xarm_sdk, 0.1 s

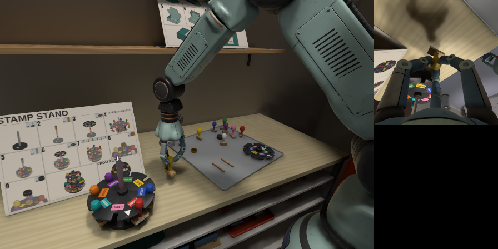R 477 132 110, 0 1 -100, -100 2 0, 18, tips 0 -16 146, 15 9 146, -15 9 146. Base. Camera 21 451 493, 69 -60 -41, -65 -76 3
arm.set_servo_cartesian([476.6, 131.8, 110.2, -180.0, 0.3, -91.3])
arm.set_gripper_position(110)
arm.move_thumb(0.0, -16.5, 146.0)
arm.move_index(15.0, 8.9, 145.8)
arm.move_middle(-15.5, 8.8, 145.9)
base.move(0.0, 0.0, 0.0)

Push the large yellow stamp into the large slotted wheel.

arm.set_servo_cartesian([475.6, 177.3, 105.8, -180.2, 0.8, -84.9])
arm.set_gripper_position(21)
arm.move_thumb(0.0, -5.7, 140.9)
arm.move_index(1.1, 1.6, 138.8)
arm.move_middle(-1.4, 0.5, 138.6)
